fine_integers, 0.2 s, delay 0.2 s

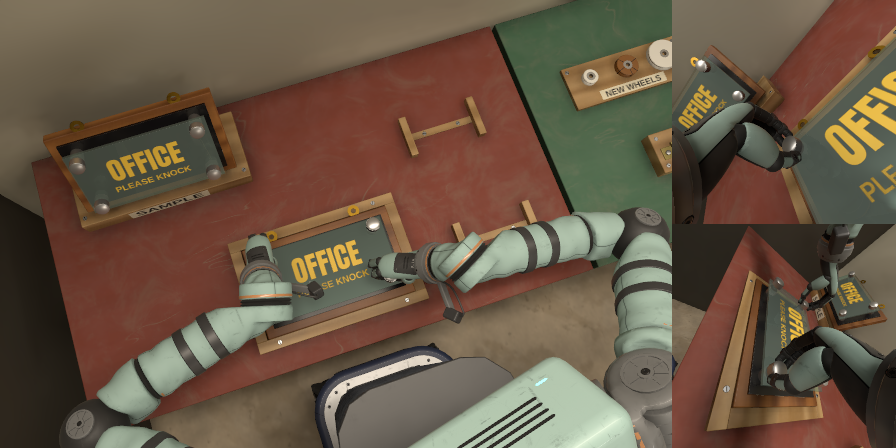R 358 -22 62, 0 0 -100, 50 87 0, 16, tips 13 25 104, 17 53 104, 4 54 105. L 456 178 62, 0 1 -100, -100 1 0, 18, tips 13 -23 104, 18 -56 105, 4 -53 105. Base. Camera 235 139 1163, 21 -9 -97, -32 -95 2
35814,-2246,6169,-8154,-30312,-41,1578,1319,2529,10412,1738,5349,10436,369,5385,10499,45620,17771,6182,-22116,22230,48,1833,1286,-2345,10431,1787,-5586,10534,353,-5291,10486,0,0,0

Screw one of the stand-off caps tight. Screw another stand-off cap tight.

35898,-2214,6225,-8171,-30313,-63,120,1692,5668,8862,1643,3460,9661,419,4273,10027,45623,17772,6182,-22118,22237,49,93,1516,-4888,9450,1669,-3798,9868,423,-4470,10148,-5,-12,-2
